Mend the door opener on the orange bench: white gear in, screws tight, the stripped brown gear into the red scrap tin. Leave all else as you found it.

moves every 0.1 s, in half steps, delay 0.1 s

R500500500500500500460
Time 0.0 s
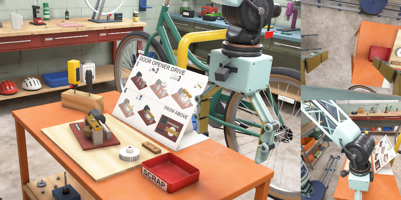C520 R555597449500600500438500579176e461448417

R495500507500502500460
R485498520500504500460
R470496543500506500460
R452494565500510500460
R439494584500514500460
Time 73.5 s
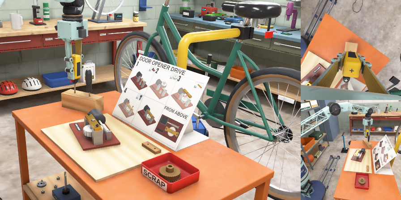C520 R418606641500600500543500590041e391504528

R503394495
R511414473
R519438448
R530464423
R536486408
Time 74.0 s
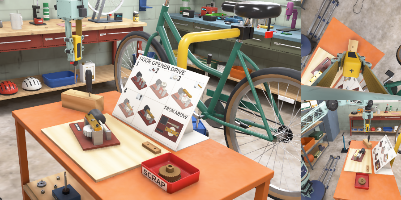C520 R421585635501600500543500590041e391492522

R538498399
R540498395
R542496393
R543498395
R542500393
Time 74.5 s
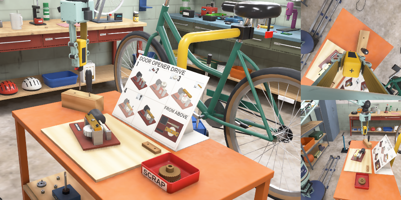C520 R431585608500600502543498590041e395465502

R542500393
R543500395
R543498395
R543500395
R543500395
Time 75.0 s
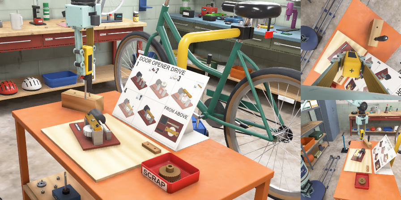C520 R442586581500600501543499590041e400449485

R543500395
R541500396
R541500396497502500500
R541500396
R538500407
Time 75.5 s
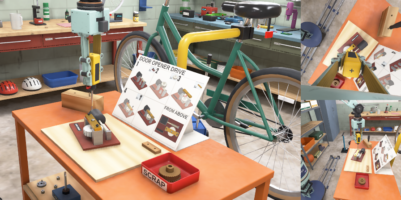C520 R453587554500600502544498590041e404438469

R532500422
R522500448
R515500467
R507498486
hold
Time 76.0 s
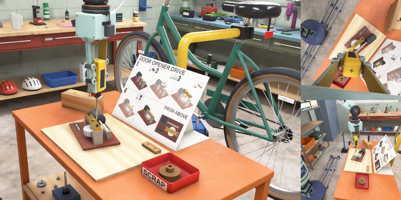C520 R459588538500600501544499590041e407432459

hold
hold
hold
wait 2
R502508499
R502516499
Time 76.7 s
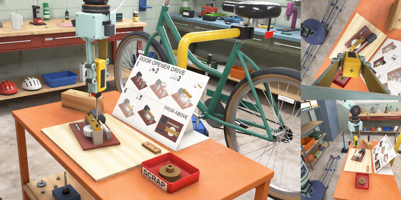C520 R459587538500600500544500590041e407433459

R503522500
R502518499
R502516499
R500512500
R500510500
